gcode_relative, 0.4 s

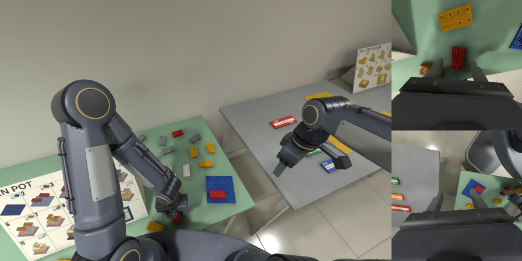R 348 -243 294, 0 0 -100, -65 76 0, 66. L 250 114 42, -1 0 -100, 14 -99 0, 66. Base. Camera 51 8 759, 67 7 -74, 10 -99 0

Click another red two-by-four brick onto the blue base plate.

T1 G91 G1 X-0.9 Y-0.5 Z0.4
T2 G91 G1 X0.3 Y-0.6 Z-5.2 A0.0 B-0.2 C0.2 S66.4
